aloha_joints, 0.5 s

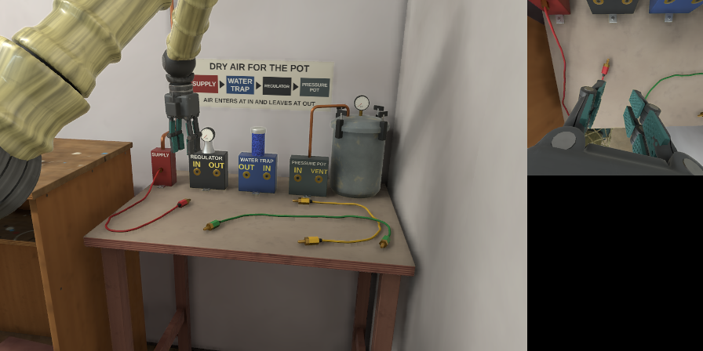R joints 138 20 33 105 -48 -53 52, 732 -108 200, 5 -1 -100, -7 -100 0, 42. Torso joints 642. Base. Camera -255 -746 487, 88 36 -31, 38 -93 2
[2.415, 0.348, 0.580, 1.832, -0.840, -0.923, 0.910, 0.38, 0.642, 0.000, 0.000, 0.000]

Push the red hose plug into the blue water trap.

[2.285, 0.237, 0.536, 1.819, -0.913, -0.740, 1.041, 0.38, 0.642, 0.000, 0.000, 0.000]
